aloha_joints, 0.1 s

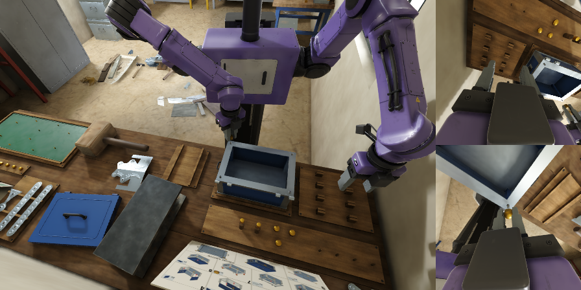R joints 146 20 53 135 -36 -60 64, 296 -54 167, 0 0 -100, 58 -81 0, 18. L joints 155 3 -6 95 19 -70 13, 520 299 243, 0 0 -100, 0 -100 0, 56. Torso joints 719. Base. Camera 815 -25 765, -62 -10 -78, -10 99 -4
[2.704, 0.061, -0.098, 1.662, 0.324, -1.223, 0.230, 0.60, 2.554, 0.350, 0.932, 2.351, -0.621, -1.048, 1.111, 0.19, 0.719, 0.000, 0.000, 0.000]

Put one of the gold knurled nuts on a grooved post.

[2.704, 0.061, -0.098, 1.662, 0.324, -1.223, 0.229, 0.60, 2.532, 0.319, 0.909, 2.358, -0.675, -0.994, 1.121, 0.00, 0.719, 0.000, 0.000, 0.000]
